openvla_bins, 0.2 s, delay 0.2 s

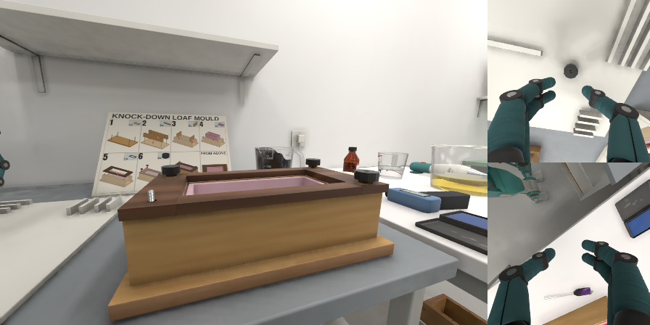R 383 -19 26, 0 99 16, 33 -15 93, 40, tips 0 -29 145, 12 28 146, -12 28 147. L -453 55 271, -1 99 15, -41 -14 90, 40, tips 0 29 145, 12 -28 147, -12 -28 147. Base. Head 7 9. Camera 174, 0 -99 -15

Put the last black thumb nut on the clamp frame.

128 128 128 128 128 128 81 128 128 128 128 128 128 128 128 128 127 129 128 128 128 128 80 128 128 128 128 128 128 128 128 128 128 128 128 128 128
